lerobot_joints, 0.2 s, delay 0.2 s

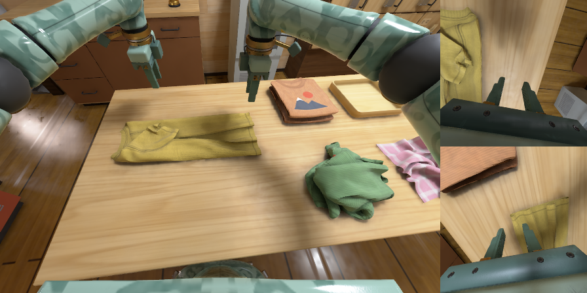R joints 108 14 -88 62 134 -118 -3, 627 -96 97, -6 1 -100, -100 -2 6, 37. L joints 106 24 -81 58 121 -115 -17, 686 207 106, 9 0 -100, 100 3 9, 37. Torso joints 191. Base. Head 0 55. Camera 207 0 411, 57 0 -82, 0 -100 0
{"right_j1.pos": 108.5, "right_j2.pos": 14.5, "right_j3.pos": -87.7, "right_j4.pos": 62.1, "right_j5.pos": 134.1, "right_j6.pos": -118.1, "right_j7.pos": -3.5, "right_grip.pos": 34, "left_j1.pos": 106.1, "left_j2.pos": 23.7, "left_j3.pos": -80.7, "left_j4.pos": 57.6, "left_j5.pos": 120.6, "left_j6.pos": -115.3, "left_j7.pos": -16.7, "left_grip.pos": 34, "t1.pos": 190.7, "forward.pos": 0.0, "left.pos": 0.0, "turn_left.pos": 0.0, "pan.pos": -0.1, "tilt.pos": 55.1}

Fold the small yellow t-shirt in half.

{"right_j1.pos": 110.5, "right_j2.pos": 23.7, "right_j3.pos": -90.7, "right_j4.pos": 83.0, "right_j5.pos": 131.6, "right_j6.pos": -109.5, "right_j7.pos": 18.5, "right_grip.pos": 37, "left_j1.pos": 105.2, "left_j2.pos": 21.6, "left_j3.pos": -79.4, "left_j4.pos": 62.7, "left_j5.pos": 120.7, "left_j6.pos": -116.9, "left_j7.pos": -24.0, "left_grip.pos": 37, "t1.pos": 190.7, "forward.pos": 0.0, "left.pos": 0.0, "turn_left.pos": 0.0, "pan.pos": -0.2, "tilt.pos": 55.1}
